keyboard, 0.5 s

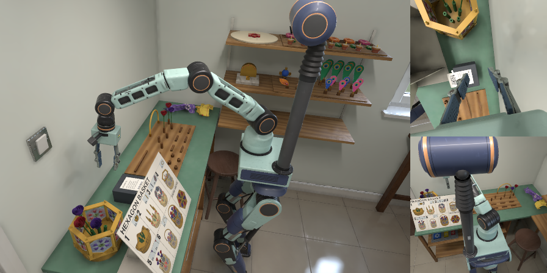R -368 735 864, -12 99 1, -99 -12 6, 56. Base. Camera 970, 3 55 83, 100 -6 0

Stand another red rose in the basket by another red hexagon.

> d31 f1 w123 e1 l1
